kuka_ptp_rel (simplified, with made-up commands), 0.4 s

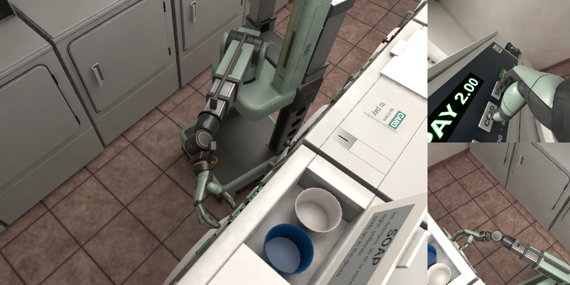R joints -38 96 67 54 59 -35 21, 511 540 1008, -26 93 -25, 96 26 0, 56, tips 15 11 124, 21 82 125, 4 82 126, -12 83 122. Torso joints 477. Camera 724 770 1910, -30 -42 -85, -84 55 3

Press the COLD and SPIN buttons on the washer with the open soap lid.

PTP_REL {A1 -1.06, A2 -0.37, A3 2.0, A4 2.1, A5 -0.59, A6 1.05, A7 0.50}
GRIP(56.2)
